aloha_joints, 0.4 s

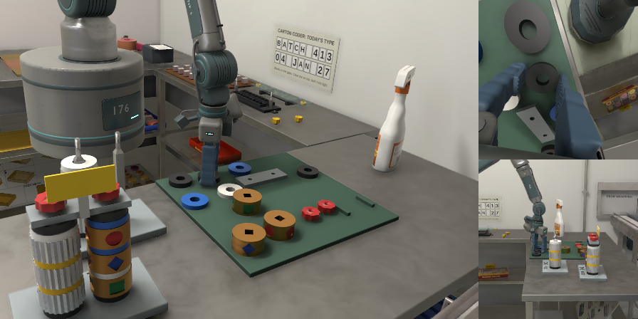R joints 10 50 108 10 26 -50, 527 -68 24, -5 9 -99, -51 86 10, 54. Torso joints 249. Camera 1083 -844 477, -48 78 -41, 83 55 7
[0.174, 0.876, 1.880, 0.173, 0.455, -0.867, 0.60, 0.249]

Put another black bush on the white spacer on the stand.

[0.175, 0.854, 1.889, 0.170, 0.469, -0.865, 0.43, 0.249]
